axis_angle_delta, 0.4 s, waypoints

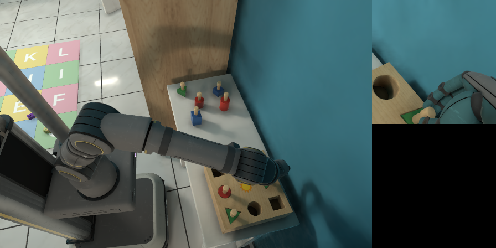R 592 -103 94, 2 0 -100, 98 21 2, 9, tips 13 29 104, 20 51 105, 6 50 105. Base. Camera 355 -315 725, 3 55 -84, 100 -10 -3

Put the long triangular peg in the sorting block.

position: 0.0 0.0 0.3; gripper: 1.2; thumb: 0.0 -0.2 0.0; index: 0.0 0.2 0.0; middle: 0.0 0.1 0.0
base: 0.0 0.0 0.0
